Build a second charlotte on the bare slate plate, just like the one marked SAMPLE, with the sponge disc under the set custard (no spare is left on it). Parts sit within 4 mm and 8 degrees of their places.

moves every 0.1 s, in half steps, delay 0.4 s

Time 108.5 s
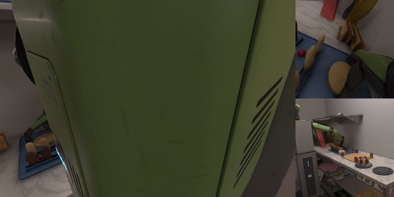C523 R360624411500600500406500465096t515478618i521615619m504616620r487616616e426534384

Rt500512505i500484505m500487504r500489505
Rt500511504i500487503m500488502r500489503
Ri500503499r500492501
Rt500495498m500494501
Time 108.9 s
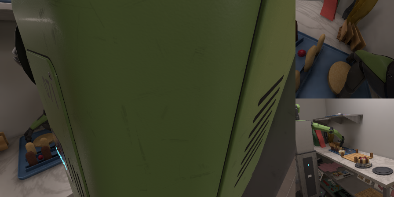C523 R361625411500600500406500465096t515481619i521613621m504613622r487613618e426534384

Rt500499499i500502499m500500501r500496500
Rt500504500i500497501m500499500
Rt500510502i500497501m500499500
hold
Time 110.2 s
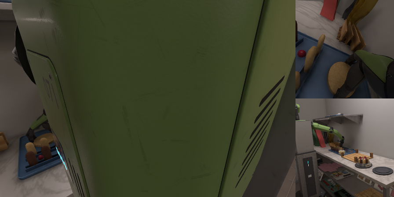C523 R360624410500600500406500465094t515488623i521596626m504596625r488592622e426534384

R502446499e497454500
R502444499e497450500
R502448499e497452500
R502452499e500454500
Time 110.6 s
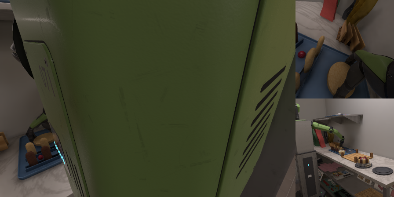C523 R360622411500600500406500465094t515488623i521596625m504596625r488591622e426532384

R502454499e500454500
R502452496e500454500
R502456496e500456500
R503468498e503464500
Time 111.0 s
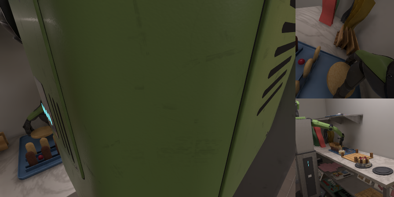C523 R360611411501600499407500464094t515488623i521596625m504596625r488591622e426521384

hold
Rt500513503i499493501m500494500
R498500501
hold
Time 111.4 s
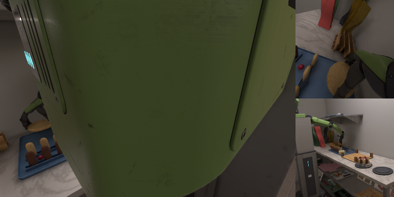C523 R360601411500600499407500464094t515488623i521596625m504596625r488591622e426511384

hold
hold
B497500498
B490500494
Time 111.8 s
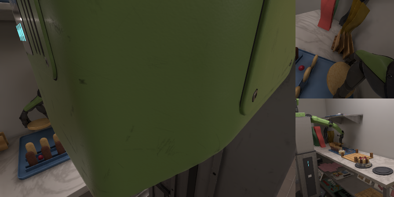C523 R361600411500600500406500465094t515488623i521596625m504596625r487591622e426509384

B482500489
B475500485
B467501480
B460501476
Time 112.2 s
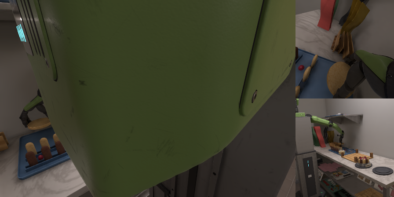C523 R361600411500600500406500465094t515488623i521596625m504596625r487591622e427509384

R504498502 B454501473
B448501471
B443502466
R504498502 B438502463
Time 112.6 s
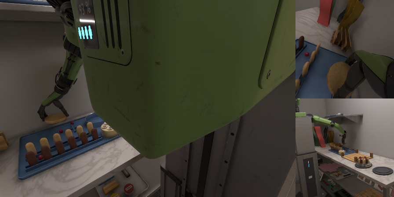C523 R377600427500600500405500470094t515488623i521596625m504596625r487591622e438509395

B434502462
B431502462
B429503458
B428503457
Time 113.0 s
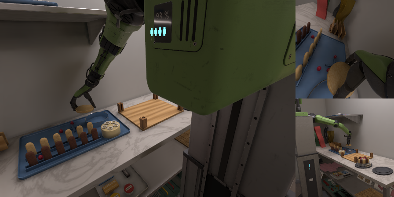C523 R407600453500600500402500479094t515488623i521596625m504596625r487591622e464509414

B427503458
B427503460
B428503459
B430503460
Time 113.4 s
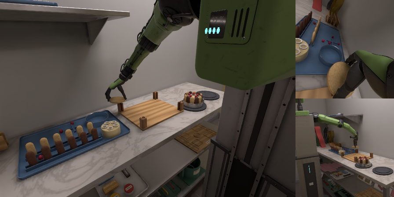C523 R450600482500600500400500491094t515488623i521596625m504596625r487591622e501509437

B433503462
Rt499512503i500492501m501494500 B437502465
B441502468
B447502470
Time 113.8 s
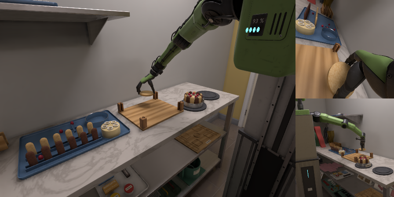C523 R499600507500600500400500503094t515488623i521596625m504596625r487591622e544509456

B452502472
B458501477
R496500498 B465501481
B472501484
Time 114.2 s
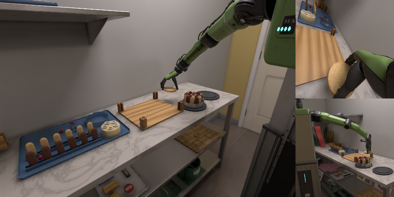C523 R542600524500600500401500514094t515487623i521596625m504596625r487591622e582509468

R493500498 B480501488
B487501494
B495501496
B499501489
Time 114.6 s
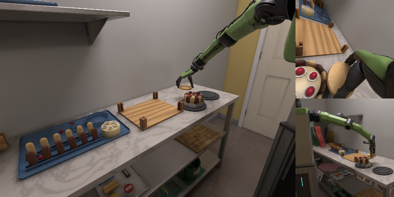C523 R571600532500600500402500521094t515487623i521596625m504596625r487591622e609509473

B501501472
R506500501 B500501453
B500501441
R508498501500502500500t500513503i499493501r500498500 B500501437
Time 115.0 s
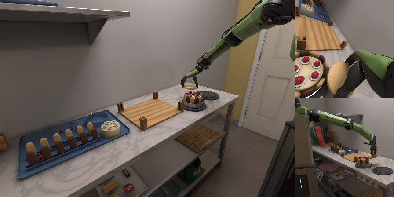C523 R578600533500600500403500522094t515487623i521596625m504596625r488591622e618509475

R503498500 B500501441
B500501452
R495498497 B501501469
B501501487
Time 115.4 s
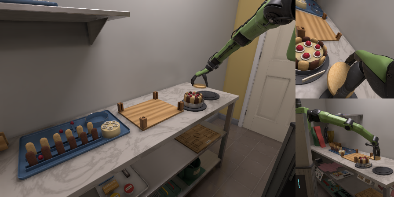C523 R604600540500600500407500536094t515487623i521596625m504596625r487591622e632509476

R494500499
hold
R497500500500498500500
R500498500
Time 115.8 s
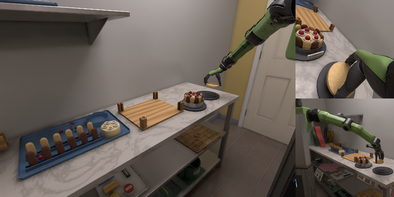C523 R627599542500600500412500547094t515487623i521596626m504596625r487590622e650509475

hold
hold
R498498501500502500500 B500500500
R496496508500510500500
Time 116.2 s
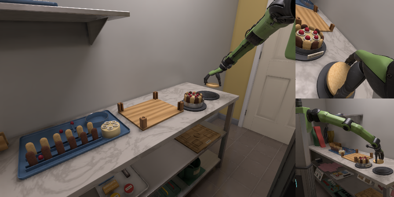C523 R626600542500600500412500547094t515487623i521596626m504596625r487590622e650509475

R492492519499518498500
R488488530499530498500
R484484538499540498500
R484484538500540500500
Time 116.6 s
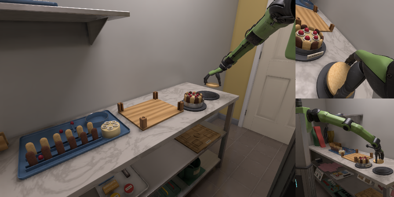C523 R626599542500600500412500548094t515487623i521596626m504596625r487590622e650509475

R488486530501534502500
R493490521503524500500
R494494512503514500500
R497496505
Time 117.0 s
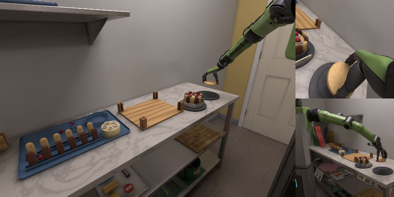C523 R624597549501600499426501568094t515487623i521596626m504596625r487590622e648506477

R498498501500502500500
hold
hold
R500502497
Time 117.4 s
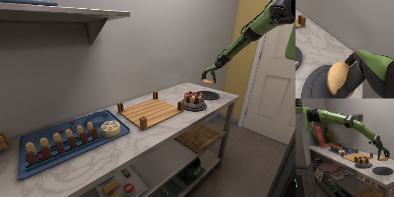C523 R622595553500600500438500578094t515487623i521596626m504596625r487590622e646503478

R502504496
hold
hold
hold
R499502498
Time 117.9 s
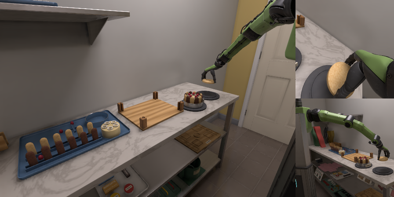C523 R622595553500600500438500578094t515487623i521596626m504596625r487590622e646503478

R499514498e500514500
R500530500e500532500
R501544502e500544500
R500552503e503552498
R500558500e505554496
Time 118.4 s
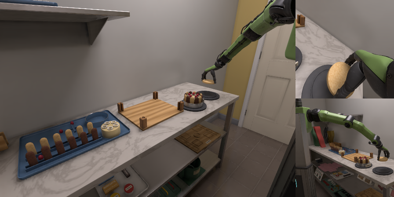C523 R622596552500600500438500578094t515487623i521596626m504596625r487590622e646503478

R500552500e503550498
R500546503t501513503m499494500e500546500
R498546504e500546500
R500548503e500546500
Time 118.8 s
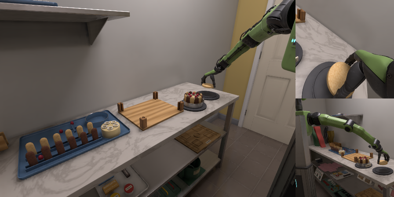C523 R622606552500600501438499579094t515487623i521596626m504596625r487590622e647512478

R500544503e500544500
R500534503e497538502
R500520503e495524504
Rt499513503
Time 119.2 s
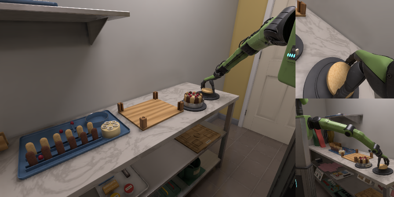C523 R622616552500600501438499579094t516487623i521596625m503596625r487590622e647522478

hold
R500500497
hold
Rt498513503i500493501r501499500
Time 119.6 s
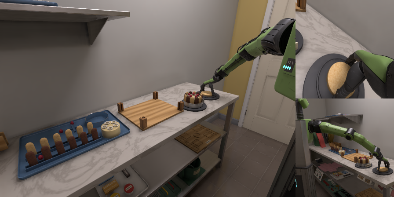C523 R622622553500600500438500578094t517487623i520596626m503595625r487590622e646530478

Rt499506502i500496501m500498501
Rt501500500i499500500m500499500r499500500
Rt501499499i500502500m500502500r500502500
Rt500498499i500503500m500503500r500503500
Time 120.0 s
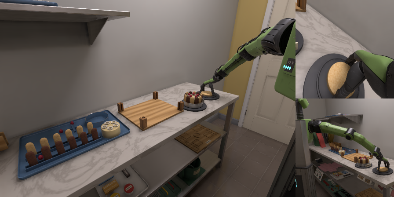C523 R622622553500600500438500578094t516487623i520596626m503595625r487590622e646530478

Rt500497498i500504500m500504500r500505500
Rt499494497i500509498m500509500r500510500
Rt499497498i500509497m500511498r500517499
Rt499501500m501508498
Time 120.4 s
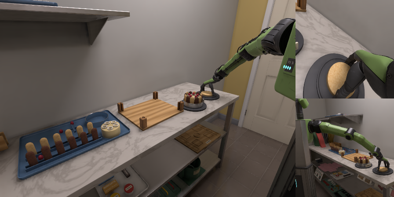C523 R622622553500600500438500578096t517485622i520597626m503597625r487591622e646530478

Rt499504502
Rr500502499
Ri501500500
hold
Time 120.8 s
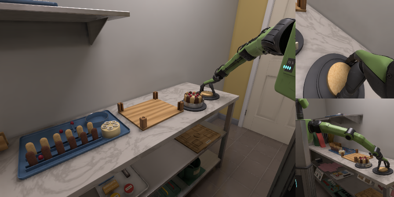C523 R622622553500600500438500578096t516481619i520607624m503607625r487605621e646530478

hold
hold
R499490498e500492500
R499476498e500478500
R499460498e500462500
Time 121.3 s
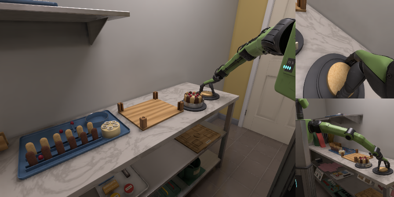C523 R622622553500600500438500578096t515485621i521608623m504609624r487609620e646530478

R500450497e498454501
R502440499e497448502
R500446497e497450502
R500450497e498454501
R500452497e500456500
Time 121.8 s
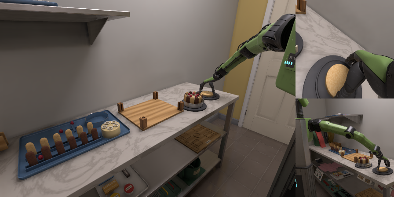C523 R622618553500600500438500578096t515485621i521608623m504609624r487609620e646525478

R502452496e500456500
R501458494e502458499
R499468496e505466496
hold
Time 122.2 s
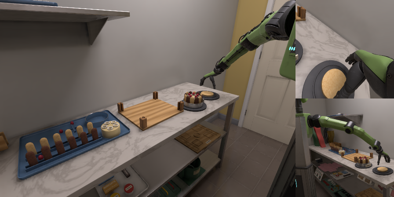C523 R622606553500600499438501578096t515485621i521608623m504609624r487609620e646514479

hold
hold
hold
hold
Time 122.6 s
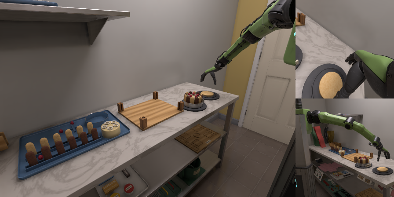C523 R622598553500600500438500578096t515485621i521608623m504609624r487609620e646506478

hold
hold
Rt500501501i500499501m500500501
Rt500502501i500498501m500499501r500499501
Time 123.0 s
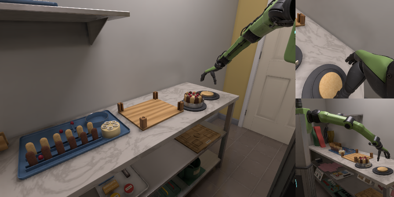C523 R622598553500600500438500578096t515485621i521608623m504609624r487609620e646505478

Rt500503501m500498501r500498501
Rm500498501
Rr500498501
hold
hold
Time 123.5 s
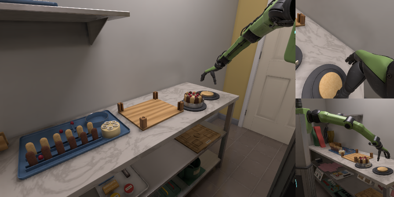C523 R622598553500600500438500578096t515485622i521608623m504609624r487609620e646505478

hold
B504500505
B512500515
B523501529
R489498499 B533501543
R486498498 B543502554
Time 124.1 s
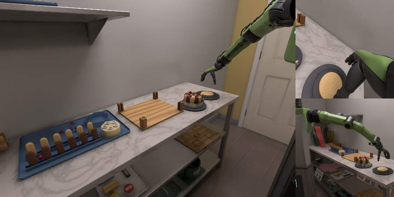C523 R622598553500600500438500578096t515488623i521606624m504607625r487607622e646505478

B549503563
R495498497 B555503570
B557504573
B558504574
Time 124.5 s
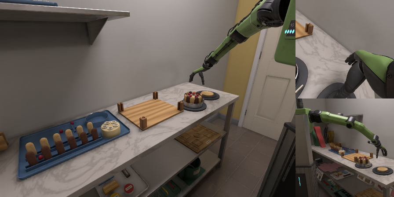C523 R591597551500600500430500572096t515488623i521606624m504607625r487607622e627505479

B556504572
B553503566
B546503559
B538502550
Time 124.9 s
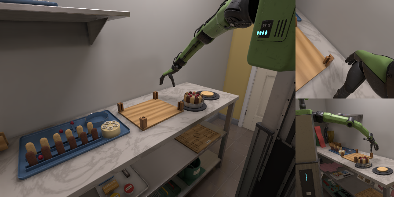C523 R526598537500600500417500555096t515488623i521606624m504607625r487607622e580505475

R507498502 B529501537
B519501523
R508500504
R508500504
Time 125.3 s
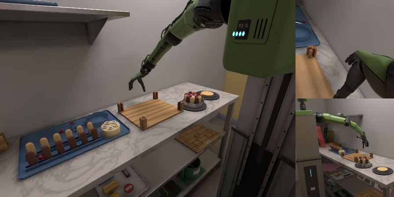C523 R471598513501600500408500538096t515488623i521606624m504607625r487607622e533505462

hold
hold
hold
hold
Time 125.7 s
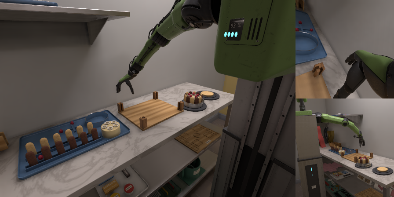C523 R456598504501600500406500533096t515488623i521606624m504607625r487607622e517505454

hold
hold
hold
R488500484498492501500t500506501i500495501m500497500r500498500
